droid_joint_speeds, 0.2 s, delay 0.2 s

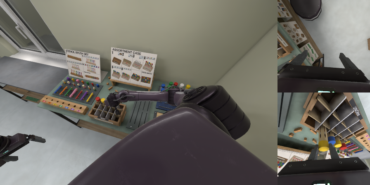R joints 24 35 -52 97 -22 -66 89, 544 -146 973, 56 -10 -82, 20 98 1, 35. L joints 95 55 -113 86 -71 4 122, 510 343 1067, 0 0 -100, 0 100 0, 110. Torso joints 932. Base. Head -41 54. Camera 112 -47 1632, 44 -38 -81, -65 -76 0

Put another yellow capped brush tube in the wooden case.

[0.03, -0.04, -0.13, -0.16, 0.16, 0.11, -0.06, 0.71, 0.00, 0.00, 0.00, 0.00, 0.00, 0.00, 0.00, 0.00, 0.000, 0.000, 0.000, 0.00, 0.00, 0.00]
